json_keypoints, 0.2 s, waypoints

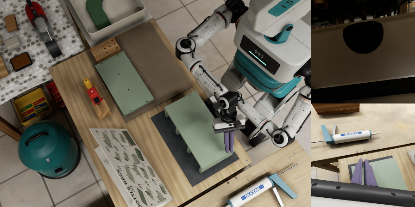R 484 189 161, 31 49 -82, 84 -54 0, 6. L 488 -38 58, 98 -21 0, 21 98 0, 16. Base. Camera 937 314 1628, -22 -32 -92, -75 66 -5
{"right": {"points": [446.4, 130.1, 258.8, 472.7, 195.7, 160.9, 494.8, 181.6, 161.0]}, "left": {"points": [370.8, -12.3, 57.9, 491.9, -20.2, 58.2, 484.3, -55.2, 58.1]}, "base": [0.0, 0.0, 0.000]}

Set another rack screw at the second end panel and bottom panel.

{"right": {"points": [446.2, 130.2, 254.9, 474.9, 194.2, 157.0, 492.2, 183.3, 157.0]}, "left": {"points": [370.9, -11.9, 59.5, 490.3, -27.6, 60.1, 486.1, -47.2, 60.1]}}
